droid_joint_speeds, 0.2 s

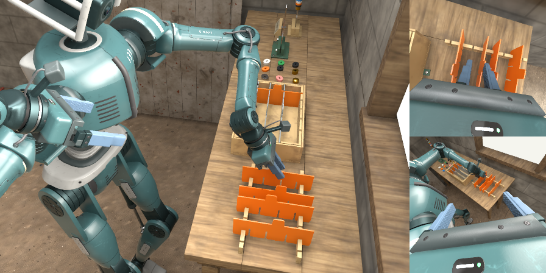R joints 57 78 8 123 -45 91 -1, 274 -244 541, 36 73 -58, 90 -43 1, 110. L joints 81 38 -100 107 -136 78 94, 530 162 142, 54 15 -83, 26 -97 0, 26. Torso joints 451. Base. Camera 694 -680 1031, -32 67 -67, 90 44 0

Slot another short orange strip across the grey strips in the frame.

[0.00, 0.00, 0.00, 0.00, 0.00, 0.00, 0.00, 0.00, -0.08, -0.30, 0.02, -0.25, -0.03, 0.03, 0.05, 0.76, 0.000, 0.000, 0.000, 0.00]
